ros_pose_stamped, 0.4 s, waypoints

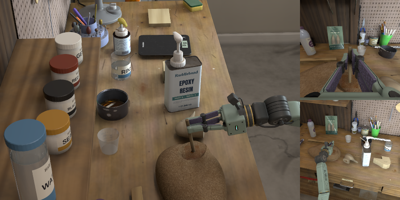R 776 -264 1061, 98 -2 -20, -2 -100 0, 9. Base. Camera 971 848 1980, -5 -80 -59, -100 7 0
pose: {position: {x: 0.7763, y: -0.2641, z: 1.0615}, orientation: {x: 0.776, y: -0.008, z: 0.630, w: 0.006}}
gripper: {position: 0.0089}
base: {forward: 0.0000, left: 0.0000, turn_left: 0.000}

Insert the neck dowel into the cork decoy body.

pose: {position: {x: 0.7759, y: -0.2638, z: 1.0579}, orientation: {x: 0.776, y: -0.008, z: 0.631, w: 0.006}}
gripper: {position: 0.0003}
base: {forward: 0.0001, left: 0.0000, turn_left: 0.000}
